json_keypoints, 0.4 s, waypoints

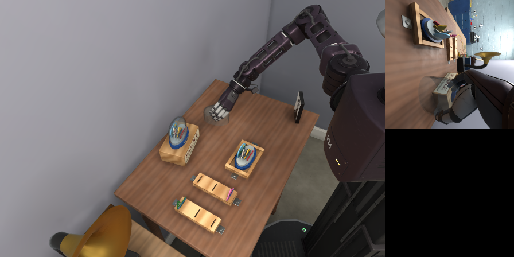R 390 -373 100, 62 -17 -76, 26 97 0, 53, tips 13 6 105, 17 72 106, 3 71 105, -11 67 102, -23 68 92. Base. Camera 429 400 901, 6 -66 -75, -100 1 -9
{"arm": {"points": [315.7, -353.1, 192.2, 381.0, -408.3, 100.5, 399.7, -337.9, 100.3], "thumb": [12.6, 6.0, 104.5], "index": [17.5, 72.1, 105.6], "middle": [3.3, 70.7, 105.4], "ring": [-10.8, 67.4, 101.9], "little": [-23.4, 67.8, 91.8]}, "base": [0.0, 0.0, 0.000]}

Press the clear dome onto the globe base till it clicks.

{"arm": {"points": [286.9, -338.1, 216.2, 367.2, -357.8, 124.4, 359.5, -300.1, 123.9], "thumb": [11.6, 25.0, 102.6], "index": [17.4, 63.3, 105.4], "middle": [3.0, 62.8, 104.3], "ring": [-10.4, 64.8, 102.2], "little": [-23.3, 67.7, 91.9]}, "base": [-0.1, -0.1, 0.000]}
